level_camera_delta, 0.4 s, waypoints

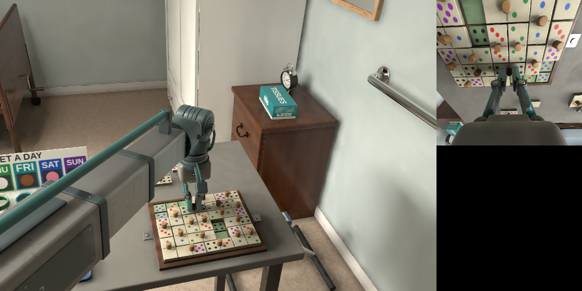R -33 645 736, 0 100 0, -97 0 -26, 11. Base. Camera 1485, 2 54 84, 100 -4 0

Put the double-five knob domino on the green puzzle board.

R500500500500499501515 B500500500
